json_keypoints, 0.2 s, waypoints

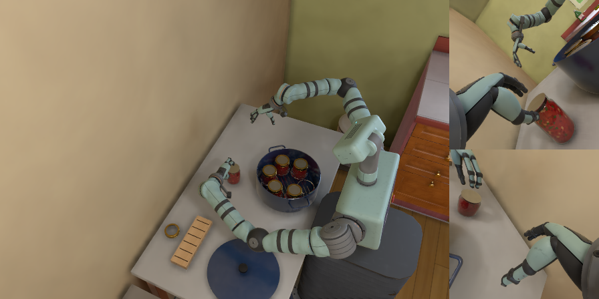R 558 -264 1043, 0 0 -100, 97 26 0, 81, tips 13 -11 103, 18 89 104, 3 89 105. L 605 -4 955, 1 -60 -80, -5 80 -60, 46, tips 13 -11 104, 18 -68 105, 3 -70 105. Base. Camera 105 937 2345, 32 -57 -76, -90 -44 -4
{"right": {"points": [558.2, -263.8, 1163.1, 509.1, -276.7, 1043.3, 606.3, -250.7, 1042.9], "thumb": [12.9, -10.6, 102.9], "index": [17.8, 88.8, 104.3], "middle": [3.4, 89.5, 105.0]}, "left": {"points": [604.4, 68.4, 1050.4, 603.6, 22.1, 935.0, 606.9, -30.1, 974.5], "thumb": [12.5, -11.3, 104.4], "index": [18.0, -68.3, 105.2], "middle": [3.1, -70.4, 105.5]}, "base": [0.0, 0.0, 0.000]}

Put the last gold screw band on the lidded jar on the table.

{"right": {"points": [558.3, -263.6, 1163.1, 509.2, -276.6, 1043.3, 606.3, -250.6, 1042.8], "thumb": [12.9, -10.8, 102.9], "index": [17.8, 89.5, 103.8], "middle": [3.6, 89.9, 104.7]}, "left": {"points": [602.0, 97.3, 1058.8, 601.5, 65.5, 933.5, 608.7, -11.8, 989.9], "thumb": [12.5, 5.8, 104.5], "index": [18.0, -82.9, 105.8], "middle": [3.1, -86.4, 105.5]}, "base": [0.0, 0.1, 0.000]}
